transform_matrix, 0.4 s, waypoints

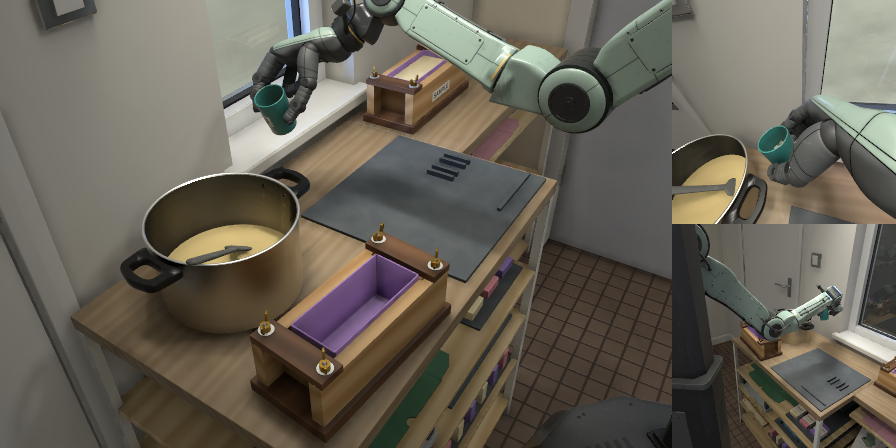R 649 -477 229, 52 39 -77, 61 -79 1, 44, tips 20 21 149, 31 84 150, 8 84 150, -13 52 68. Base. Camera 757 498 703, -17 -78 -60, -97 24 -4
matrix: 0.603 0.609 0.515 0.649 0.472 -0.793 0.385 -0.477 0.643 0.011 -0.765 0.229; gripper: 0.044; thumb: 0.020 0.021 0.149; index: 0.031 0.084 0.150; middle: 0.008 0.084 0.150; ring: -0.013 0.052 0.068
base: 0.000 0.000 0.000

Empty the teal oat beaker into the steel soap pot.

matrix: 0.492 0.805 0.332 0.670 0.666 -0.593 0.452 -0.442 0.561 -0.001 -0.828 0.240; gripper: 0.029; thumb: 0.021 0.037 0.147; index: 0.030 0.078 0.149; middle: 0.008 0.075 0.147; ring: -0.013 0.051 0.068
